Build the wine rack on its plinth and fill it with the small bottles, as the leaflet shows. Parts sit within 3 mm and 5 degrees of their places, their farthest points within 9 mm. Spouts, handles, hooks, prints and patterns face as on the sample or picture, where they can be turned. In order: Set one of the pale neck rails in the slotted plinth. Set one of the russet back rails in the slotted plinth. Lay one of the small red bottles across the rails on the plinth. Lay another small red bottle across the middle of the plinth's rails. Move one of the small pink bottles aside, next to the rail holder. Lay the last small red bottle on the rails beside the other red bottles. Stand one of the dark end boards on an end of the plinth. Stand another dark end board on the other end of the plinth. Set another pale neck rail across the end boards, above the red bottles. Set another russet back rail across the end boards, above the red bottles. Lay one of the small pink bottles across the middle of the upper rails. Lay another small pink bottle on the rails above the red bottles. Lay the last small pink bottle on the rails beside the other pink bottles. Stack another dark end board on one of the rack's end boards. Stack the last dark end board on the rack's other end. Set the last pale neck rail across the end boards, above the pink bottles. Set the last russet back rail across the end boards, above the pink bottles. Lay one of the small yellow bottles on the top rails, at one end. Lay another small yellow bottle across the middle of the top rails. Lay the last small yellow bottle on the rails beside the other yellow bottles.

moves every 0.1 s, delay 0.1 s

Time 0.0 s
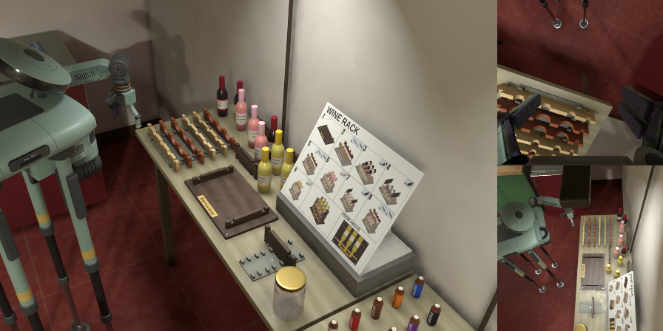C537 R383771685500600500423500564120e297733668

hold
R500497500
R500491500e500491500
R500485500e500483500
R500483500e500482500
R500490500e500489500
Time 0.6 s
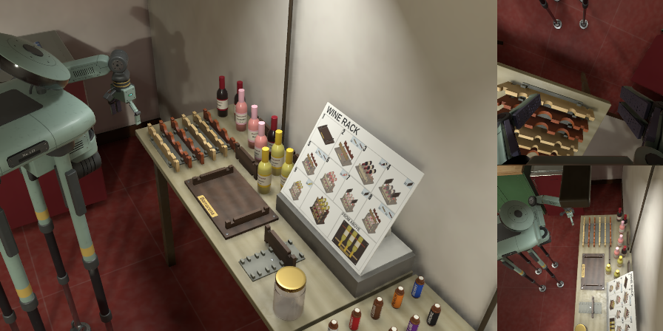C537 R383765685500600500423500564120e297727668

hold
hold
hold
hold
B501500500
B508503500
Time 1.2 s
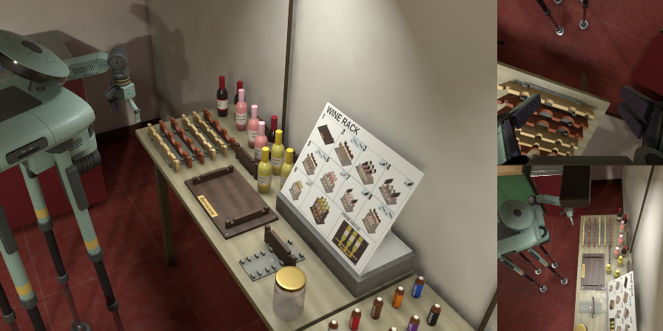C537 R383764685500600500423500564120e297726668

B522507500
B537511500
B548515500
B553517499
B551516499
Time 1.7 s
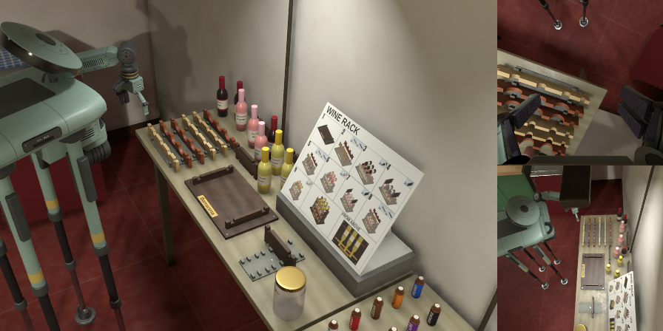C537 R391764704500600500423500564120e305726687

B545514500
B534511500
B519506500
hold
hold
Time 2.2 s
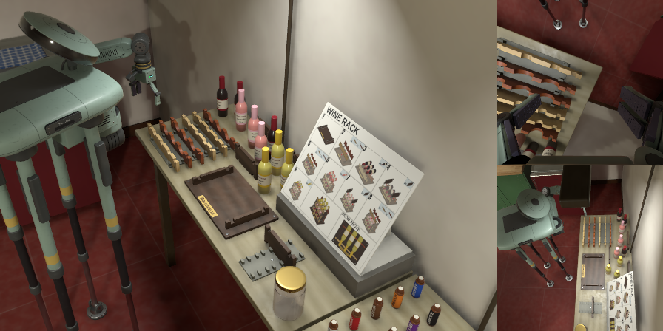C537 R397764719500600500423500564120e311726702

hold
hold
hold
hold
R506501500500496500460
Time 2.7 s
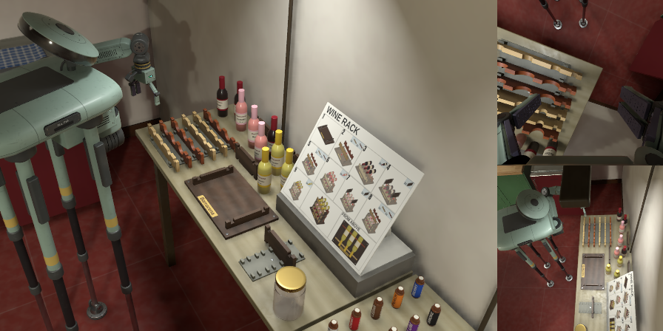C537 R397764718500600500423500564120e311726702

R513502500500492500460
R521502500500487500460e517498514
R527503500500483500460e523498518
R535505500500478500460e530497522
R542506500500475499460e536494522
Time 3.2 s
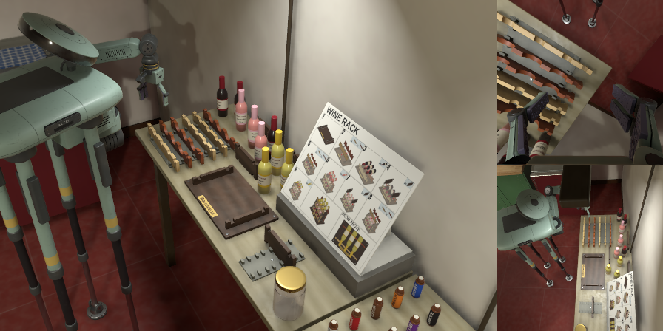C537 R409766719500600500409500541093e321724709

R546509500500474499460e540497523
R548512500500473499460e543502524
R547514499500473499461e544509524
R546514499500473499500e544508520
R545515499501474500500e545510518
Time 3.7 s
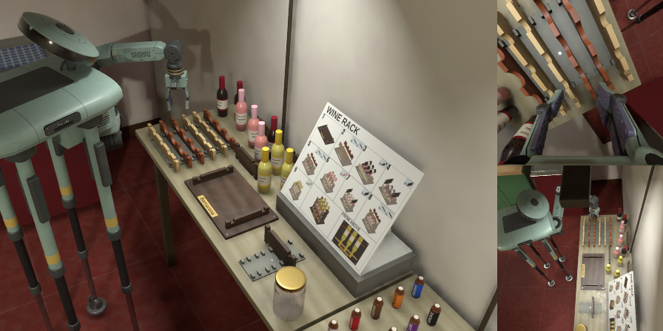C537 R434772719500600499400500492047e344725722

R545516499501474500500e544506513
R542517499500476500500e539501507
R535516500500480499500e533506506
R524515500501485499500e524515508
R516515500501490499500e516515507
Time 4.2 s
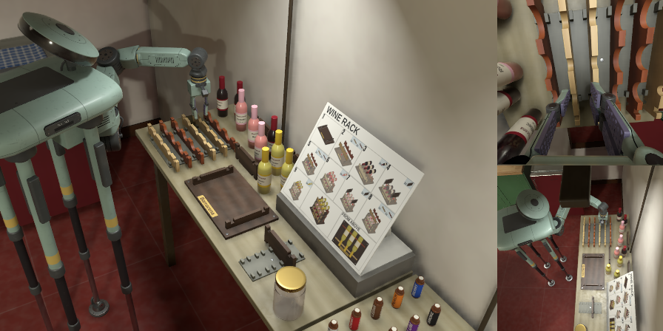C537 R454781719499600500411499454035e364729728

R508509500500495499500
hold
hold
hold
hold
R500511500
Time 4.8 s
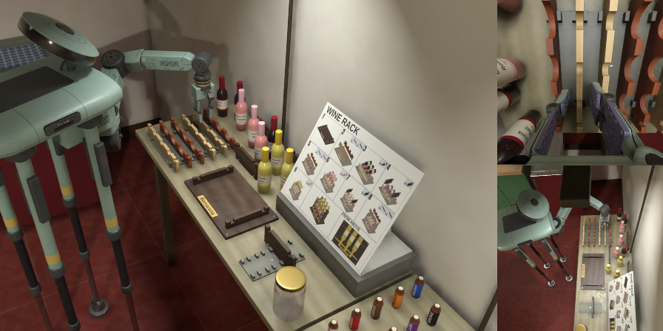C537 R456783719500600500413500450035e366731729

R501522501500500501486
R501529501
R501528500
R500523499
R499516500
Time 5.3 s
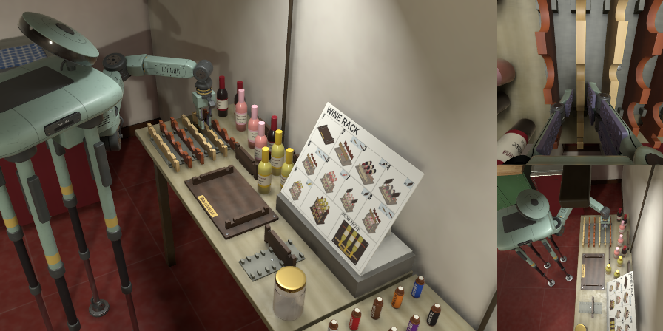C537 R456795719499600500413499450021e367737731

R500508500
R500502500
hold
R500500500501500500479
hold
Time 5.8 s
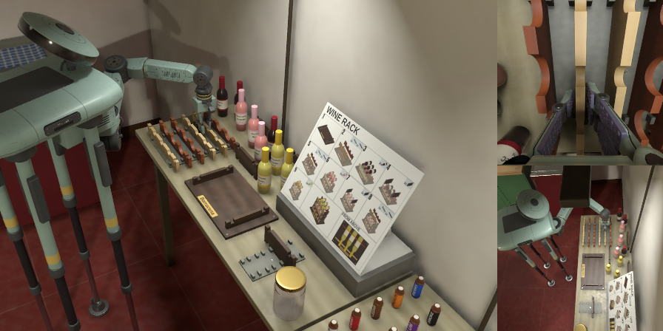C537 R456798719499600500413499450021e367737731

hold
hold
hold
hold
hold
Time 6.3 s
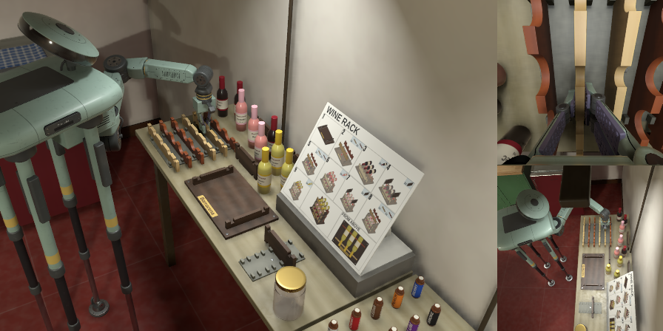C537 R456798719499600501413500450012e367737731

hold
R500499500
R500493500
R500484500
R500475500
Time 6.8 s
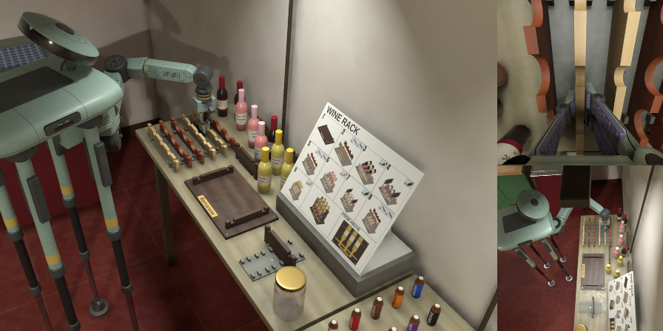C537 R456796719499600501413500450012e367736730

R500470500
R500472500
R500477500
R500487500
hold
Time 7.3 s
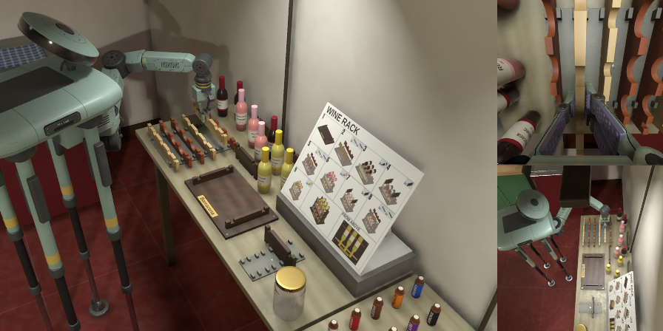C537 R456783719499600501413500450012e367730729

hold
hold
R500495494
R500490487
R501488476
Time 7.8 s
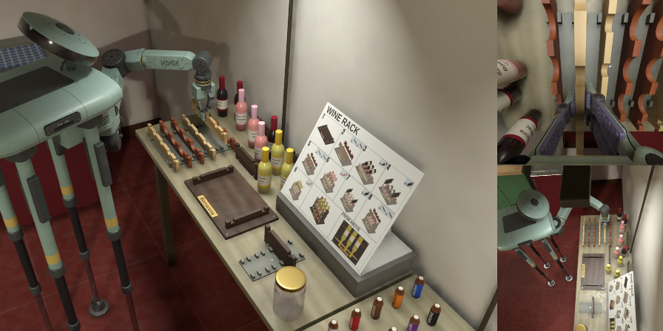C537 R456781717499600501413500450012e367729728

R502488464499500500500
R502489454
R502491448e519502500
R502492444e524504500
R503494443
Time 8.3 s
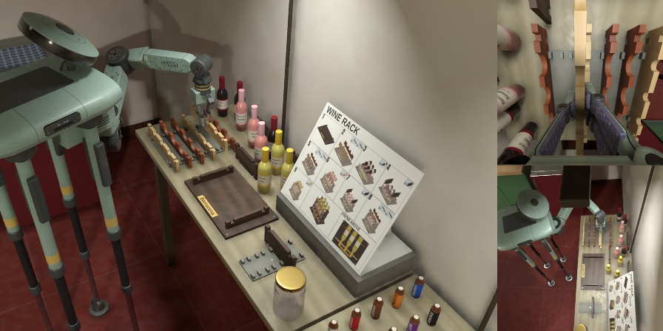C537 R458775692500600501413500450012e375726727

R504496442e532496494
R505498442e538503495
R505501442e541502492
R506503443499501500500e546507489
R506505443e546505485
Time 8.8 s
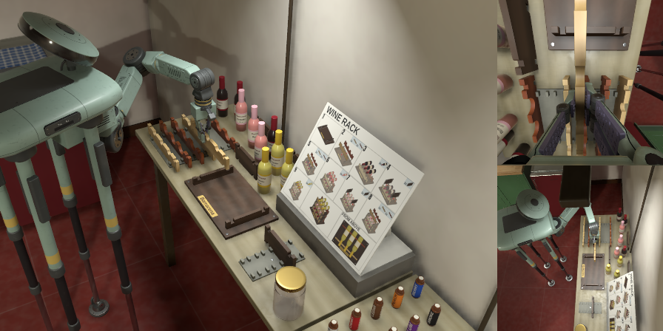C537 R461775661499600501413500451012e396726723

R507507442e545499479
R507507442e549505476
R507508443e548507474
R507510444499500499500e545503469
R507511446e544510468
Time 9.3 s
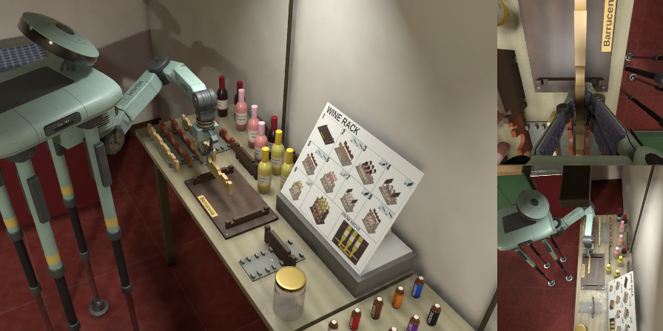C537 R465779631499600500413499451012e422727709

R506511452e539513469
R505512460
R504511473
R502511482
R502507492
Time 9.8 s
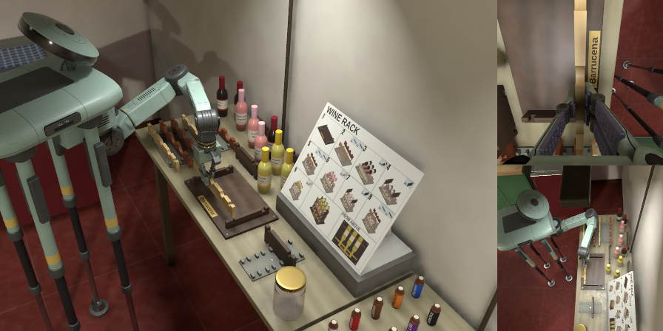C537 R468785612500600500413500451012e437731697

R501502498
hold
hold
R500503499501499500500
R500507499
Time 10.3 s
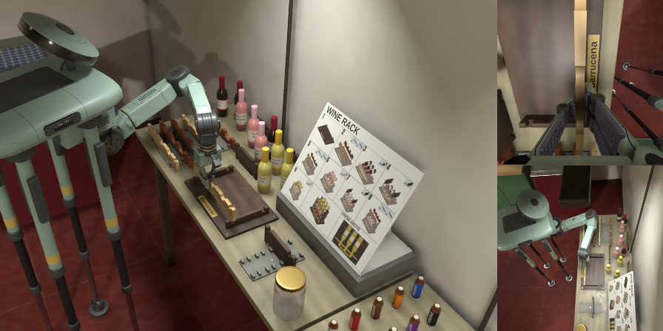C537 R468787611500600500413500450012e437731696

R500510499
R500511500
R500510500
R500509500
R500509500
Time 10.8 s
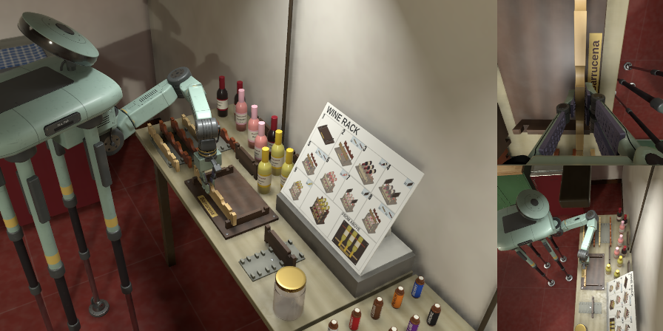C537 R468792611500600500413500450012e438733696

R500509501
R500511501
R500514501
hold
hold
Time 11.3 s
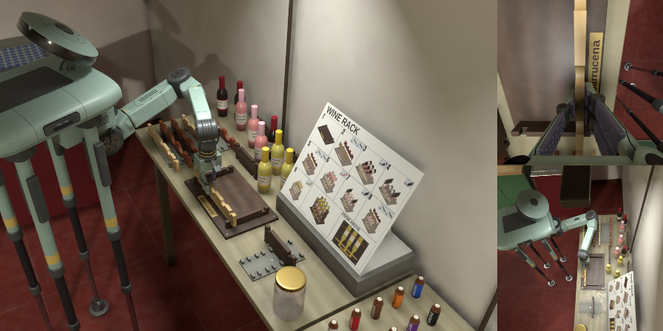C537 R468793611500600500413500450012e438733696

hold
hold
R499501500500500500511
R499499500
R500490500
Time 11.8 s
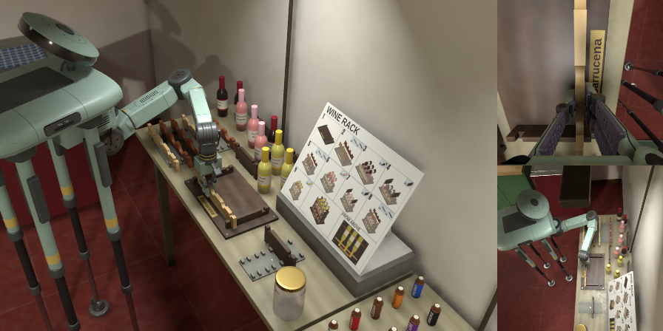C537 R468795611500600500413500450018e438734696

R500480500500500500517
R500472500
R500468503
R502471512
R503476525
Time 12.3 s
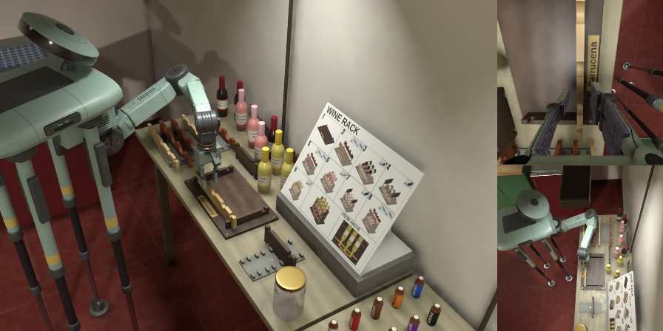C537 R468781613500600500413500450035e435728697

R504482540
R506485550
R506489558
R506494560e469512532
R506498560501499500500e470515529
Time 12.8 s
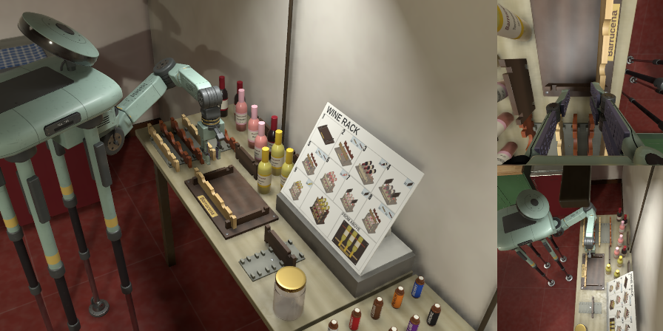C537 R470774640500600500413500450035e420731713

R507499563e469515527
R507500563e463500522
R507502562e463494517
R507504561e469501515
R508506562
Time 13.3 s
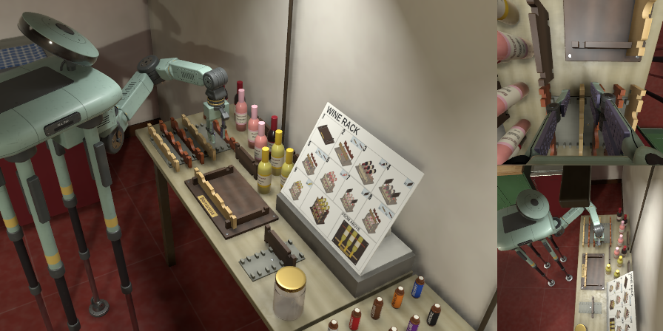C537 R473774673500600500414500450035e401734724

R508509560e476501509
R508510558e478496506
R507511554501501500500e484503506
R506513545e490509506
R505514533500500500500
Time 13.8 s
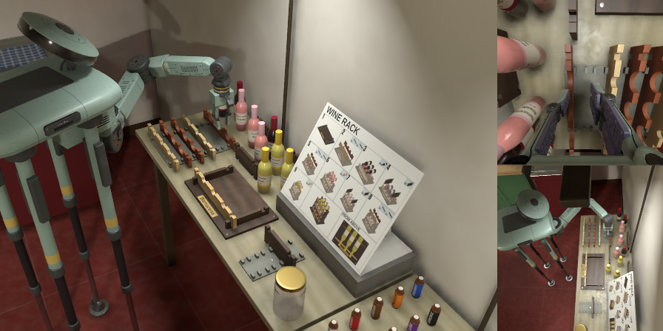C537 R476780703500600500413500450035e392737728

R503513521
R501508509
R501503503
hold
hold
hold
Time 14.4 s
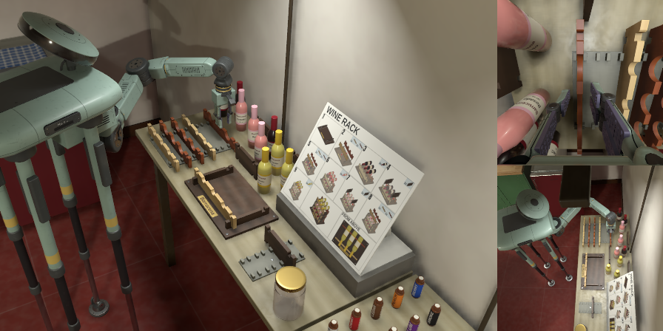C537 R477783709500600500413500450035e391739729

hold
hold
R500500499
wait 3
R500511500
R500522500500500500486
R500529501
